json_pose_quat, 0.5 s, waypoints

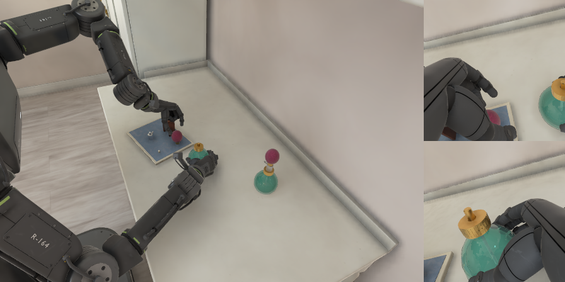R 564 -52 803, 9 88 -47, 100 -9 2, 64, tips 13 1 104, 18 76 106, 4 80 106, -10 77 103, -23 77 91. L 519 32 885, 16 -31 -94, -89 -45 0, 27, tips 13 -11 105, 13 -66 105, 5 -36 63, -9 -34 55, -18 -33 50. Base. Camera 302 -633 1446, 35 66 -67, 89 -45 2
{"right": {"position": [0.564, -0.052, 0.803], "rotation": [0.341, -0.629, -0.583, -0.386], "gripper": 0.064, "thumb": [0.013, 0.001, 0.104], "index": [0.018, 0.076, 0.106], "middle": [0.004, 0.080, 0.106], "ring": [-0.010, 0.077, 0.103], "little": [-0.023, 0.077, 0.091]}, "left": {"position": [0.519, 0.032, 0.885], "rotation": [0.092, 0.837, -0.518, 0.153], "gripper": 0.027, "thumb": [0.013, -0.011, 0.105], "index": [0.013, -0.066, 0.105], "middle": [0.005, -0.036, 0.063], "ring": [-0.009, -0.034, 0.055], "little": [-0.018, -0.033, 0.050]}, "base": [0.000, 0.000, 0.000]}

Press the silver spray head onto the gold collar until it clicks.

{"right": {"position": [0.564, -0.052, 0.802], "rotation": [0.341, -0.630, -0.583, -0.384], "gripper": 0.049, "thumb": [0.013, 0.045, 0.095], "index": [0.015, 0.051, 0.103], "middle": [0.003, 0.067, 0.105], "ring": [-0.008, 0.069, 0.103]}, "left": {"position": [0.455, 0.140, 0.861], "rotation": [0.147, 0.816, -0.506, 0.237], "gripper": 0.011, "thumb": [0.013, -0.024, 0.104], "index": [0.013, -0.055, 0.105], "middle": [0.005, -0.036, 0.062]}}
